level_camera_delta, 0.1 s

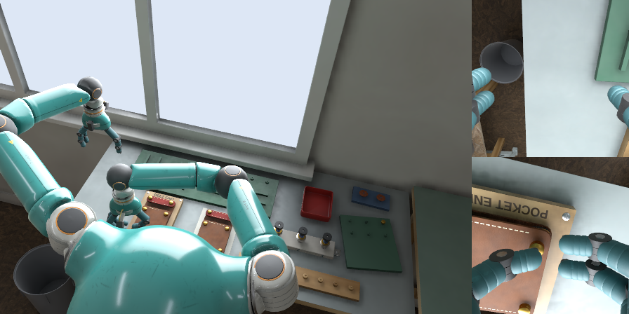R -251 1114 769, 0 100 0, -100 0 -2, 13, tips 0 -16 130, 12 15 131, -12 14 130. L -381 1028 1037, -1 100 1, 97 1 -24, 106, tips 0 62 145, 12 -61 147, -12 -61 147. Base. Camera 1158, 5 71 70, 100 -7 0

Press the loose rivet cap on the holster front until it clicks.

R498500499t500500500i500500500m500500500 L500500500500500500501t500500500i500500500m500500500 B500500500
